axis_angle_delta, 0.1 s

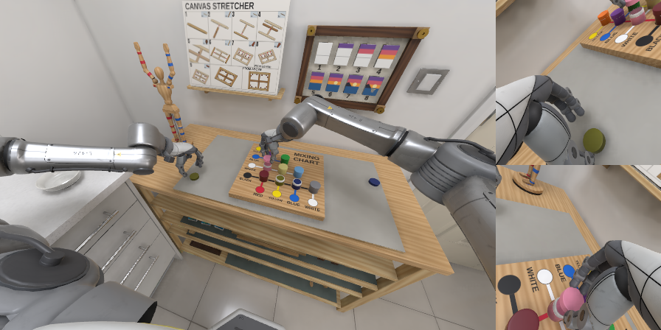R 667 109 104, 2 1 -100, 76 64 2, 31, tips 14 23 134, 26 71 135, 6 70 136, -11 46 60. L 545 394 62, 2 0 -100, -96 26 -2, 54, tips 13 -16 134, 26 -86 135, 6 -86 136, -11 -43 71. Base. Camera 135 28 534, 71 22 -67, 30 -95 0

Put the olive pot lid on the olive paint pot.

right position: 0.1 -0.1 -1.3; gripper: 1.6; thumb: -0.1 1.0 -0.2; index: 0.0 -0.4 -0.1; middle: 0.0 -0.6 -0.2; ring: 0.0 0.0 0.0
left position: -0.1 -0.1 -2.1; gripper: 4.5; thumb: 0.1 -0.4 0.0; index: 0.0 0.5 0.0; middle: 0.0 0.4 0.0; ring: 0.0 0.0 0.0
base: 0.0 0.0 0.0
